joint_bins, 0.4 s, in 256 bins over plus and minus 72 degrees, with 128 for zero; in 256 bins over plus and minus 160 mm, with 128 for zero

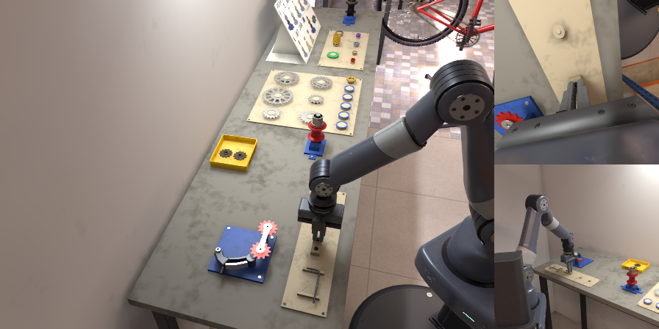R joints 40 34 99 -1 48 -83, 367 -261 34, -1 0 -100, -69 72 1, 6. Torso joints 512. Base. Camera 838 255 929, -34 -66 -67, -87 49 -4

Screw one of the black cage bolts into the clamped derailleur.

128 124 127 128 132 127 0 128 128 128 128
